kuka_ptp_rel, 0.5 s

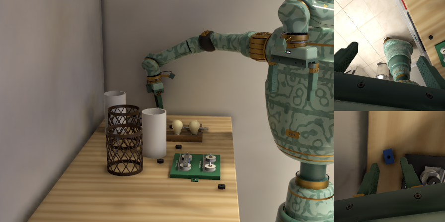R joints 92 97 -120 53 -99 89 -49, 153 -757 961, -16 8 -98, 42 91 0, 40. L joints 127 36 -107 75 157 -123 80, 518 252 1280, 0 0 -100, 0 -100 0, 110. Torso joints 412. Base. Camera 1572 1026 1593, -61 -74 -28, -77 63 0

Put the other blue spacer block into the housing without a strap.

R: PTP_REL {A1 -0.45, A2 -0.88, A3 -1.46, A4 -0.82, A5 1.97, A6 -1.33, A7 0.23}
L: PTP_REL {A1 -0.05, A2 -0.14, A3 0.00, A4 -0.16, A5 0.01, A6 -0.01, A7 -0.02}
